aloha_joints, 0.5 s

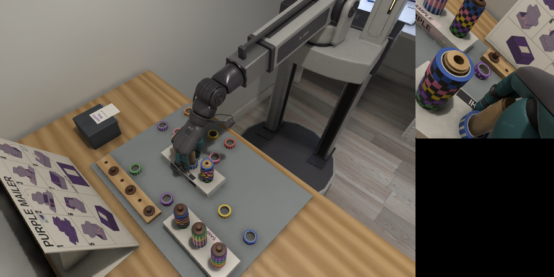R joints 8 82 82 4 -45 -6, 710 -75 60, -1 0 -100, 100 -7 -1, 36, tips 14 19 122, 24 70 124, 6 69 123, -8 29 65, -18 31 57. Torso joints 701. Base. Camera 1087 303 805, -49 -41 -77, -62 78 -1
[0.148, 1.428, 0.082, 0.061, -0.791, -0.107, 0.38, 0.014, 0.019, 0.122, 0.024, 0.070, 0.124, 0.006, 0.069, 0.123, -0.008, 0.029, 0.065, -0.018, 0.031, 0.057, 0.701, 0.000, 0.000, 0.000]

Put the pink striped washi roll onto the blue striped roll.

[0.212, 1.583, 0.065, 0.126, -0.952, -0.217, 0.58, 0.015, 0.013, 0.121, 0.023, 0.082, 0.123, 0.006, 0.081, 0.123, -0.009, 0.031, 0.077, -0.017, 0.032, 0.067, 0.701, 0.000, 0.000, 0.000]
